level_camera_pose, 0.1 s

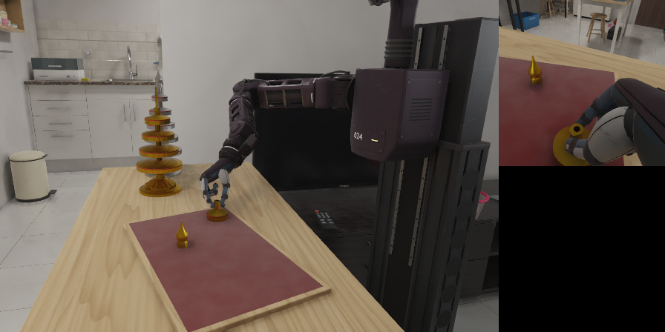R -70 324 821, 17 82 -55, -95 0 -30, 4, tips 13 28 104, 13 52 105, 6 37 57, -8 34 51, -17 33 47. Base. Camera 372, 1 27 96, 100 -2 0
R482581455517582445405500470004t500500500i500500500m500500500r500500500l500500500 B500500500

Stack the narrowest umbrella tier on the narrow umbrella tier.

R482580455517582445405500470000t501509497i502492497m500500497r500500498l500500498
